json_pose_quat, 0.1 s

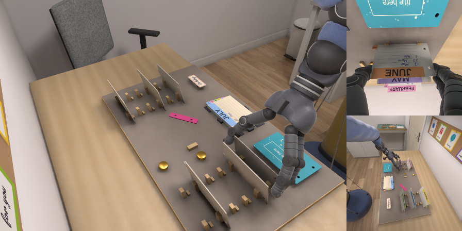R 828 89 94, 59 3 -81, 5 100 7, 146, tips 0 -87 176, 15 76 179, -15 87 178. Base. Camera 1160 328 571, -35 -66 -67, -87 50 -3
{"arm": {"position": [0.828, 0.089, 0.094], "rotation": [0.309, 0.033, 0.950, 0.028], "gripper": 0.146, "thumb": [0.000, -0.087, 0.176], "index": [0.015, 0.076, 0.179], "middle": [-0.015, 0.087, 0.178]}, "base": [0.000, 0.000, 0.000]}

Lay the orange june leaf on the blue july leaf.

{"arm": {"gripper": 0.131, "thumb": [0.000, -0.083, 0.177], "index": [0.015, 0.071, 0.180]}}
